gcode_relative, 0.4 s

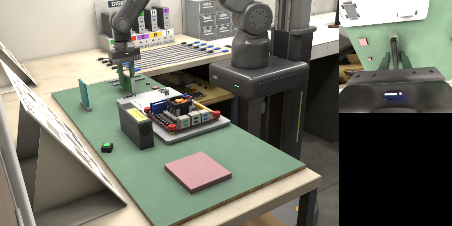R 492 -204 62, 0 0 -100, 100 0 0, 30. Base. Camera 966 997 483, -43 -80 -41, -87 50 -6

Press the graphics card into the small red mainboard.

G91 G1 X-0.3 Y0.2 Z-4.9 A0.0 B0.0 C0.0 S0.4
